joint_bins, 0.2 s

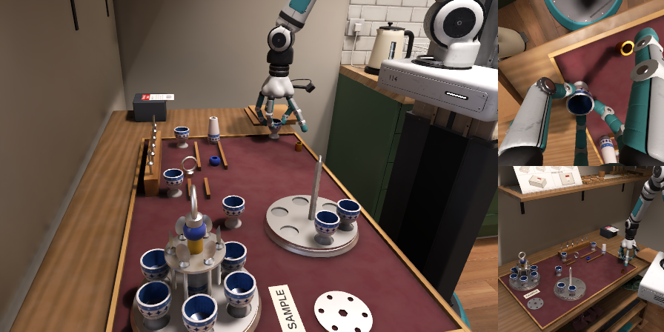R joints 42 32 123 0 26 -44, 382 -285 66, 0 0 -100, 100 3 0, 39, tips 0 -28 146, 107 -35 134, 16 21 147, -16 23 146, -107 -35 134. Torso joints 741. Base. Camera 937 601 431, -42 -79 -45, -89 45 4

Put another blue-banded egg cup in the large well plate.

119 112 139 128 133 137 39 128 128 128 125 129 131 128 128 128 128 128 128 131 129 130 128 128 128 128
